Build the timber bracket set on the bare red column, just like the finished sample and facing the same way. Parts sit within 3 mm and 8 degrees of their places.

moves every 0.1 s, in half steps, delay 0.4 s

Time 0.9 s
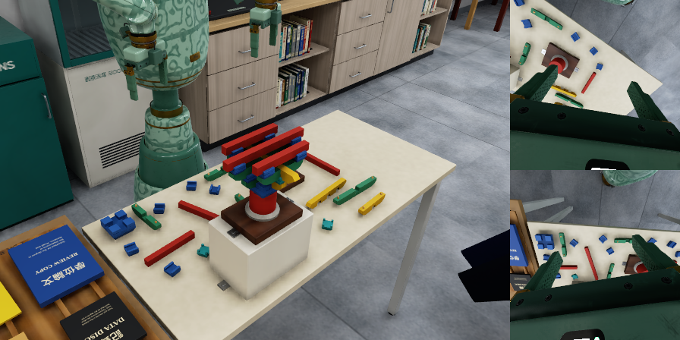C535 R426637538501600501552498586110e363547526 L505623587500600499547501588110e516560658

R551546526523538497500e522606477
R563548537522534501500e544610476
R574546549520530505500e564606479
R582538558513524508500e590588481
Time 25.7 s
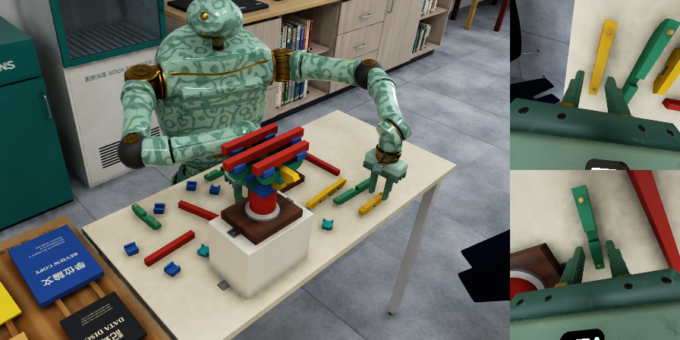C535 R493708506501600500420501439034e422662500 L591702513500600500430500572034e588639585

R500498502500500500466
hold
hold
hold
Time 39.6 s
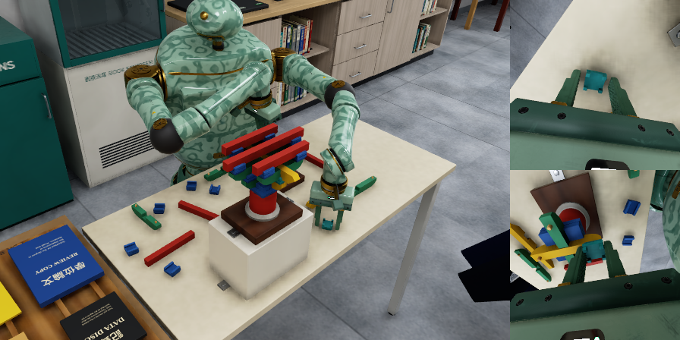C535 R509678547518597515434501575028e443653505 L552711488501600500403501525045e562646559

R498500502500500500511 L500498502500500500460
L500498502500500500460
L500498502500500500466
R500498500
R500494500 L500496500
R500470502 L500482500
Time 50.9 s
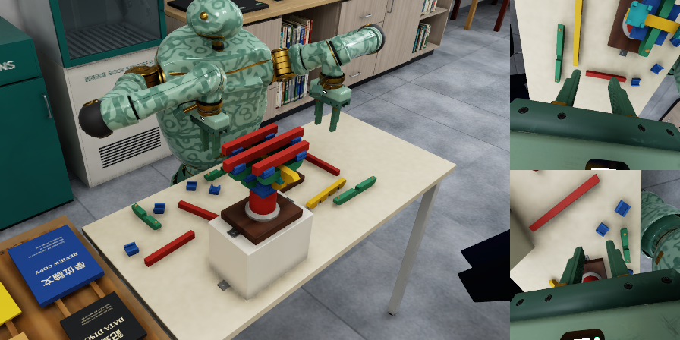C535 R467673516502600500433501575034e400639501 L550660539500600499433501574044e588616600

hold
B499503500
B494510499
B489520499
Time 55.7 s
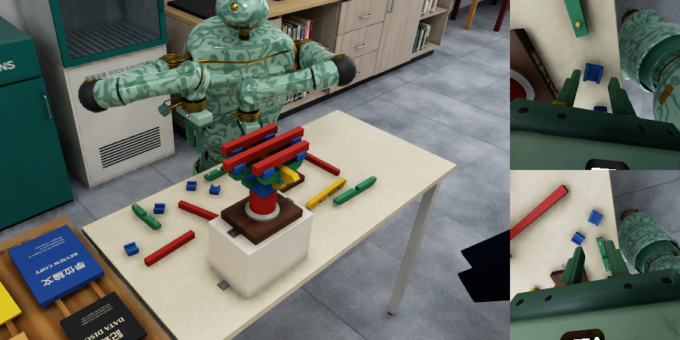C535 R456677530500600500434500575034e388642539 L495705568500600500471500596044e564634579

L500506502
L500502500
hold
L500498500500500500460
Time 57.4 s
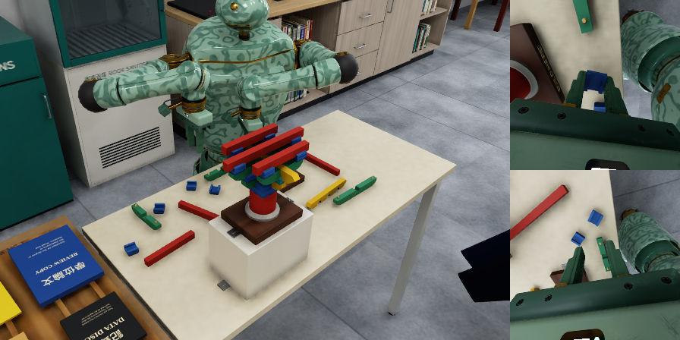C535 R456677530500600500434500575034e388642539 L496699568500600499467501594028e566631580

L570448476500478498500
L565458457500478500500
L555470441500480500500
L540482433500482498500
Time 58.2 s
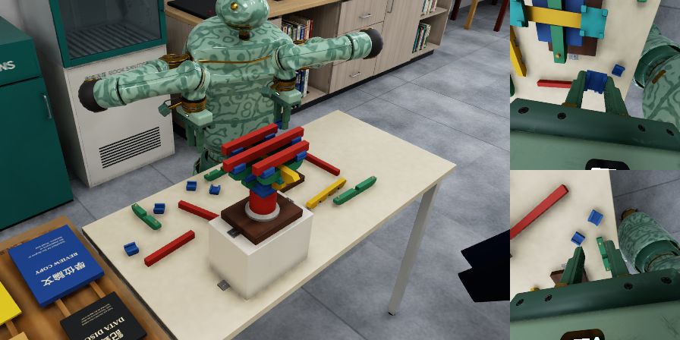C535 R456677530500600500434500575034e388642539 L521674561499600500439500580028e585618595

hold
hold
hold
hold
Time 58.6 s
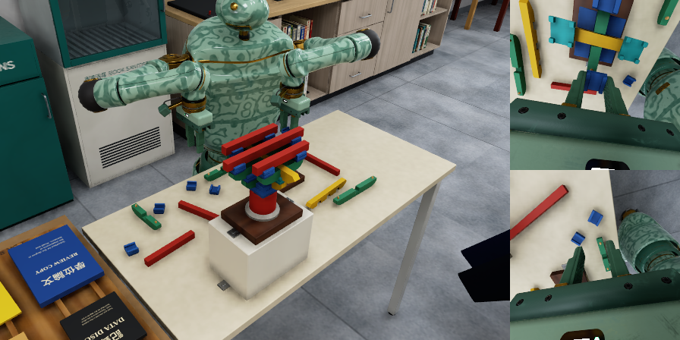C535 R456677530500600500434500575034e388642539 L525674549500600500433500574028e582618593

L500500502
L499500504
L499500504
L500500502
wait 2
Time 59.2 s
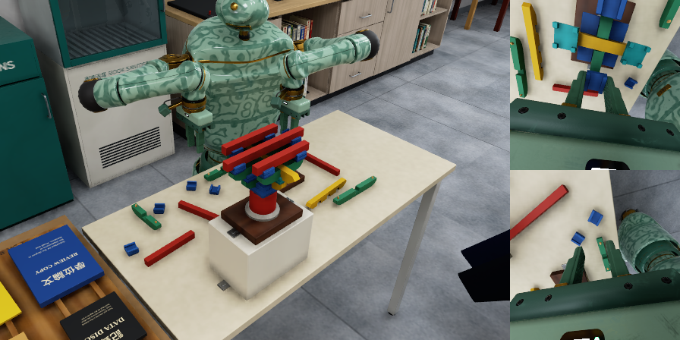C535 R456677530500600500434500575034e388642539 L525674548500600499433501574028e582618593

L500504498500498502500
L501508496500496502500
L502508498
L500508500
L500508502
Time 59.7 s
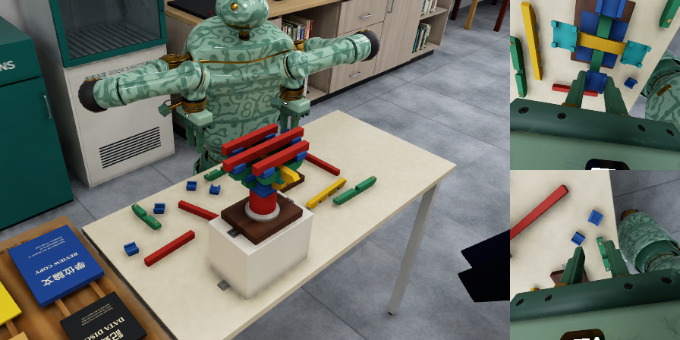C535 R456677530500600500434500575034e388642539 L525675548500600499433500574028e582619593

L500508502500502500500
hold
hold
L500500502500500500511
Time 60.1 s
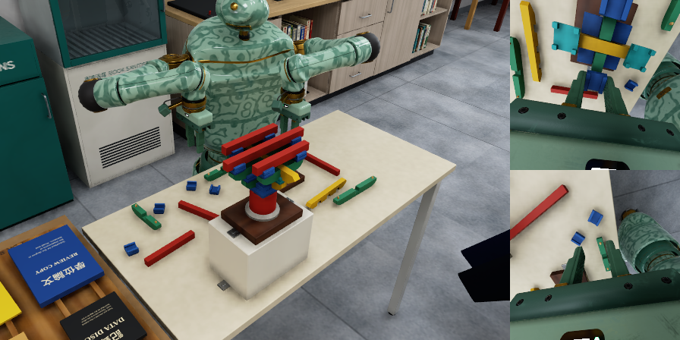C535 R456677530500600500434500575034e388642539 L525677548499600499432500573028e583620592

hold
hold
L500498500
R502500502 L500494500
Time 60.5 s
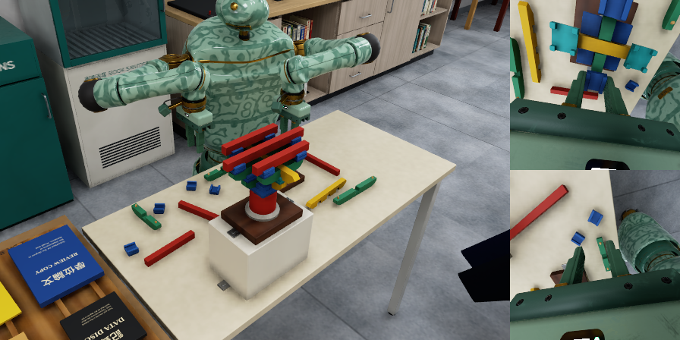C535 R456677530500600500434500575034e388642539 L525678548499600499432500573029e583621592

R510512512500498500500 L500478502
R521526523 L504462501500500500495
R528546532500496500500 L525458494
R531564535500496500500 L549464485
R528574528500496500500 L572482478500502500500
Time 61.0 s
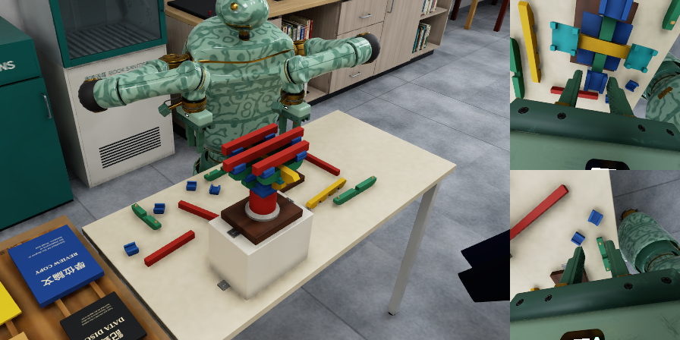C535 R457678530500600500434500575034e389642539 L525677548499600499432500573039e583620592

R519574521500494498500 L587502474
R510562514 L591514473
R503544507 L589522474500502498500
R502522502 L587530474
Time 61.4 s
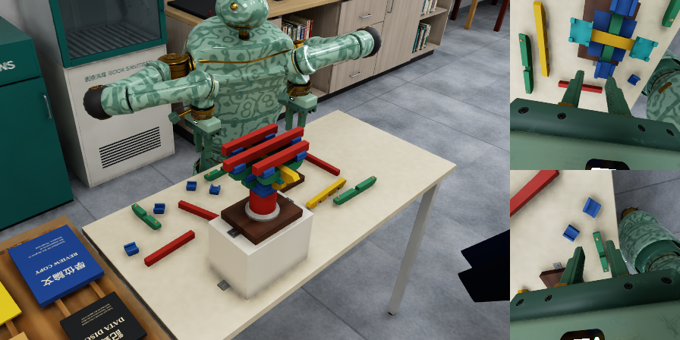C535 R462687536500600500432500574034e393647536 L531669546499600499432500573034e584616595

L585536474
L582542476500502498500
L580548479
L572556480
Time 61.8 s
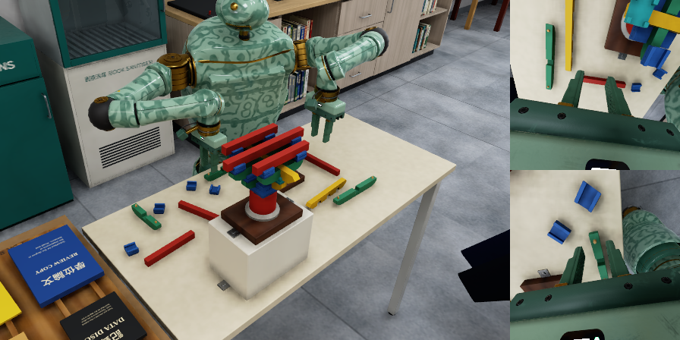C535 R465701539500600500430500572034e394654536 L550672540499600500433500575034e591619600

L565562481
L551566485500502500500
L536566489
L519556495
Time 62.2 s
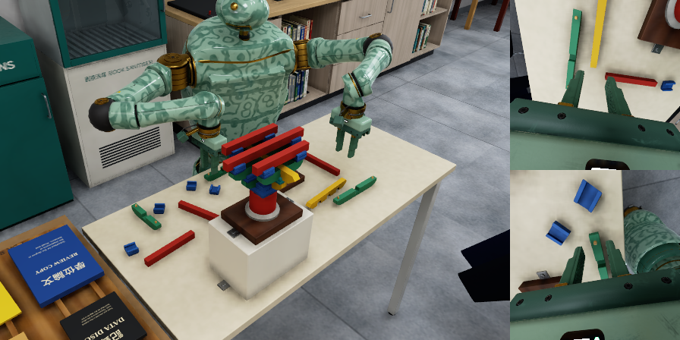C535 R465702539500600500430500572034e394655536 L571683533499600500434500575034e597627601

L508540499
L502520500
hold
hold
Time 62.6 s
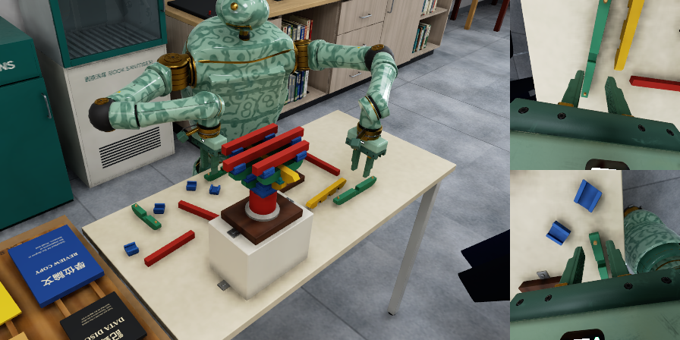C535 R465702539500600500430500572034e394655536 L580696530499600501435499576034e598633600

hold
hold
hold
hold
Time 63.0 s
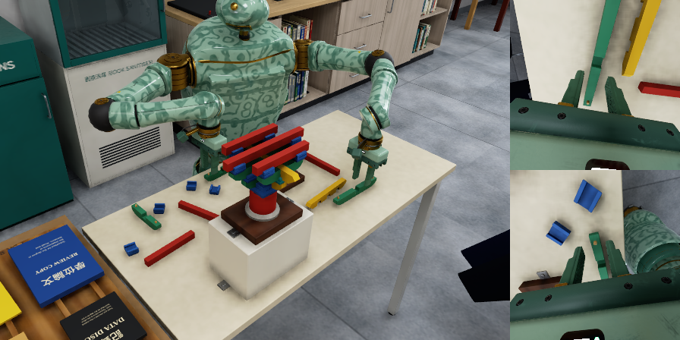C535 R465702539500600500430500572034e394655536 L582702530499600500435499576034e599637599

L500496502
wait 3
R499516504500498500500
R501532506
R501534506 L498500500
R501526504
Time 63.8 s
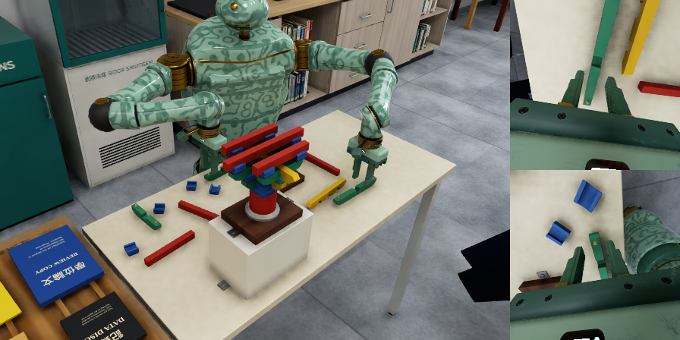C535 R465702539500600500430500572034e394655536 L582701530499600500435500576034e599636599

R500516502
R500508500
hold
hold
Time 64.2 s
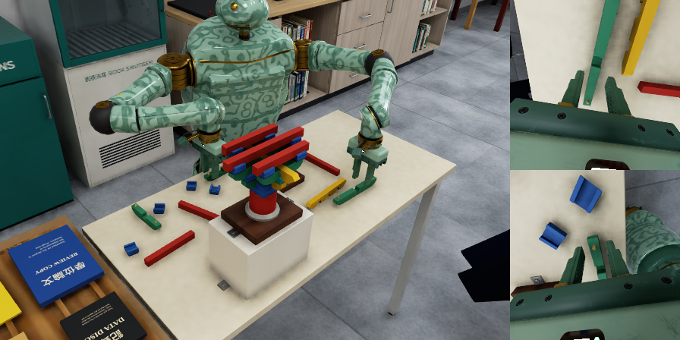C535 R465708539500600500430500571034e394658536 L581701530499600500435500576034e599636599

R500500502500500500466
hold
hold
hold
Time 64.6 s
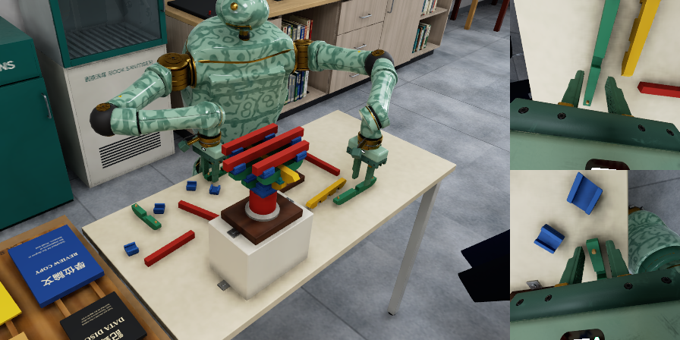C535 R465710539500600500430500571034e394659536 L581701530499600500435500576034e598636599

R498496500
R498480500
R500462500
R504444503
R508430503500502500500
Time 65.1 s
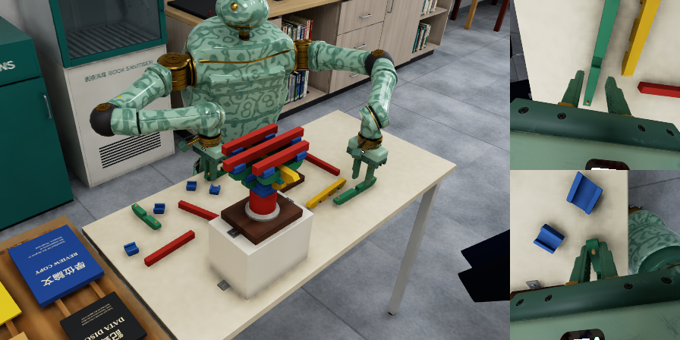C535 R465710539500600500430500571015e394659536 L581701530499600500435500576034e598636599

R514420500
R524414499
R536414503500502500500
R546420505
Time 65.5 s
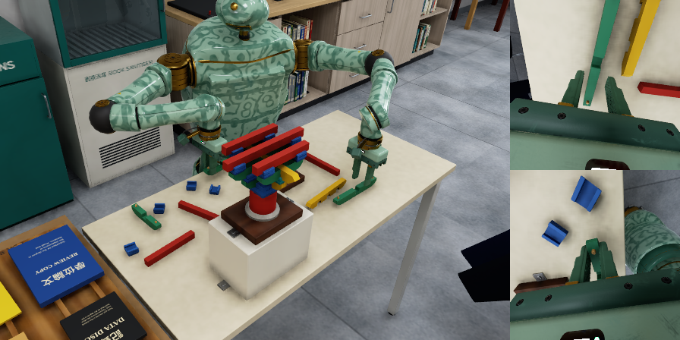C535 R466701539500600500430500571015e395653535 L581701530500600500435500576034e598636599

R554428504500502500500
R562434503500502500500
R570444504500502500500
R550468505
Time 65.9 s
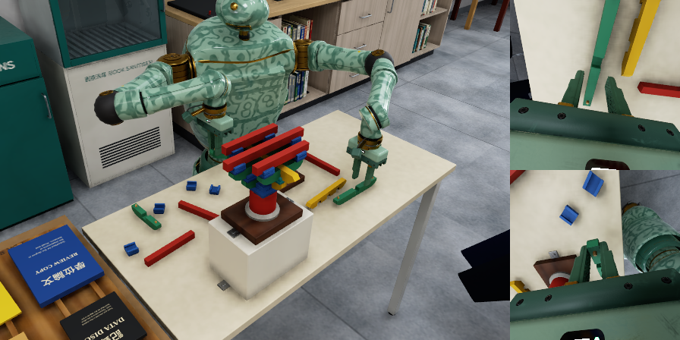C535 R471684539501600500431501572016e402646532 L581701530500600500435500576034e598636599

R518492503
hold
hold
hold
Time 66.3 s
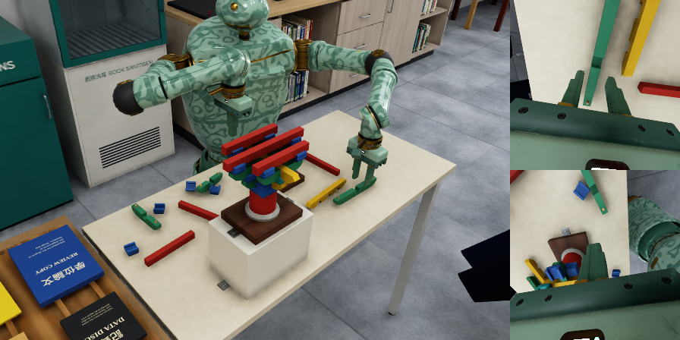C535 R485670540500600500432500573000e418636528 L581701530500600500435500576034e598636599

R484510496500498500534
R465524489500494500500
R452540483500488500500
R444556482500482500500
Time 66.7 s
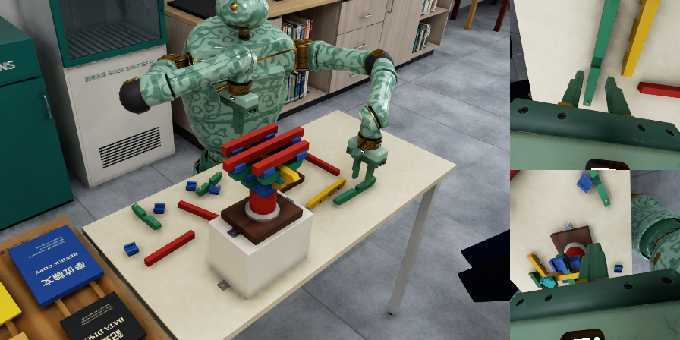C535 R487669540501600500432500573000e420636528 L581701530500600500435500576034e598636599

R444572482500478500500
R450582483500478500500
R463584489500478500500
R475578494500482500500
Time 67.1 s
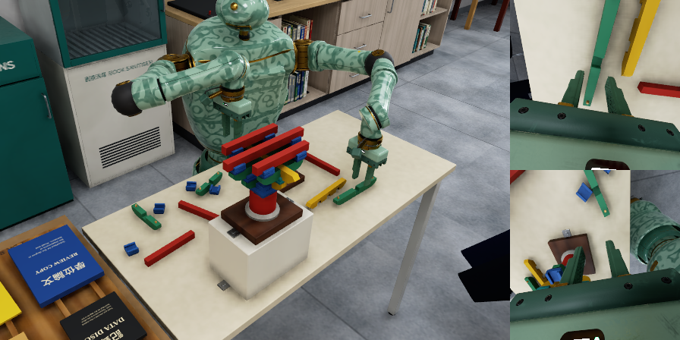C535 R480674538501600500429500570034e412639529 L581701530499600500435500576034e598636599

R486562496498488500500
R494544499498492500500
R498522500
hold
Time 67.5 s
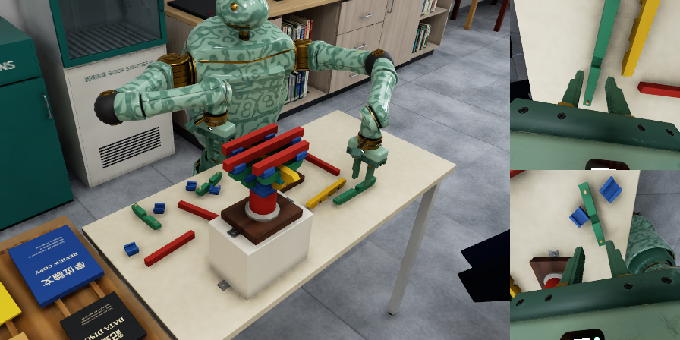C535 R470692534501600500418500557034e399649533 L581701530499600500435500576034e598636599

hold
hold
R501514504
R501530504
